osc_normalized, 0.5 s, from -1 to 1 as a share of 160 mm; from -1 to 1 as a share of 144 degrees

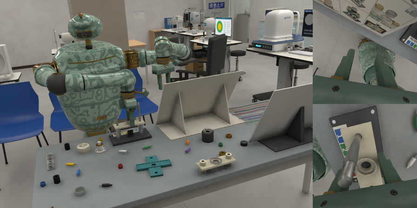R 461 45 88, 0 0 -100, 98 -18 0, 48. L 399 279 200, 0 -1 -100, 10 -100 1, 38. Base. Camera 1577 -426 603, -82 45 -34, 50 86 -7

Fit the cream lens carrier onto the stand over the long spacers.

[0.003, -0.005, -0.034, 0.000, 0.000, 0.000, -0.08, 0.000, 0.000, 0.000, 0.000, 0.000, 0.000, 0.30, 0.000, 0.000, 0.000]
